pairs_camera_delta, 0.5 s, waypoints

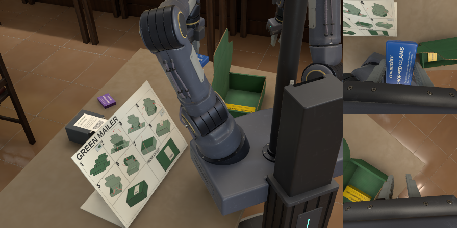R 435 -297 1666, 1 58 81, 94 -28 19, 26. L 62 -184 1317, 6 77 64, 55 -56 62, 57. Base. Camera 1093, -8 -77 -64

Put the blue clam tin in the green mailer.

R: position x=+0 y=+0 z=+1 | L: position x=+157 y=-27 z=+121 rotation rx=+0.0 ry=-4.6 rz=-4.5 grip=-10 | base forward=+0 left=+0 turn_left=+0.0
